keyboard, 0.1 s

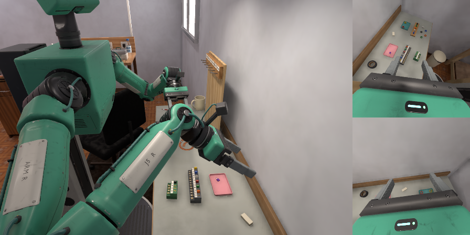R 171 363 402, 83 55 -5, 3 -14 -99, 100. L 9 423 788, 17 60 -78, -97 -5 -25, 61. Camera 718, -1 50 87, 100 2 0

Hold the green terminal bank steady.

R> a3 f21 w10 x3 L> a3 f8 s7 i1 e1 x7
